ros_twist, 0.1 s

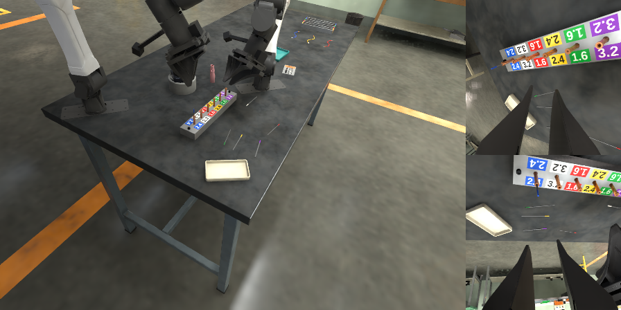R 245 -27 976, 22 45 -86, -90 44 0, 30. L 176 113 917, 24 -53 -81, -7 82 -56, 24. Camera 832 -151 1317, -63 29 -72, 35 93 8

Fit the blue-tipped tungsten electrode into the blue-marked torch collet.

finished: true
